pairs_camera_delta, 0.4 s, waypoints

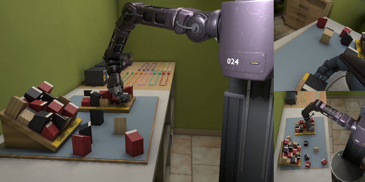R -63 29 1169, 33 92 20, -15 26 -95, 34, tips 12 16 104, 20 62 105, 5 62 105, -8 35 47, -18 35 43. Base. Camera 393, -2 -97 -25

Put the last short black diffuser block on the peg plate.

position x=+1 y=+21 z=+5 rotation rx=-0.2 ry=-2.4 rz=-0.9 grip=-15 thumb thumb_x=+3 thumb_y=+32 thumb_z=-11 index index_x=-2 index_y=-18 index_z=-5 middle middle_x=-1 middle_y=-17 middle_z=-6 ring ring_x=+0 ring_y=+0 ring_z=+0 little little_x=+0 little_y=+0 little_z=+0 | base forward=+0 left=+0 turn_left=+0.0
